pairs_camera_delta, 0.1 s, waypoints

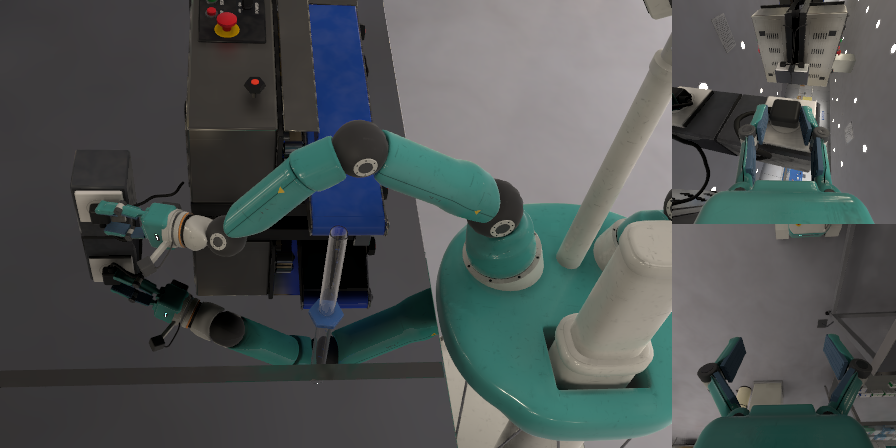R 665 -488 1835, -10 61 79, -99 0 -12, 96. L -412 -10 1587, -95 -13 29, -12 -69 -72, 41. Camera 1380, 9 -61 -78

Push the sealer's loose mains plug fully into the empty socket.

R: position x=+0 y=-2 z=+5 rotation rx=-0.2 ry=+0.0 rz=+0.0 | L: position x=+0 y=-8 z=+6 rotation rx=+0.2 ry=+1.5 rz=+1.6 grip=-9
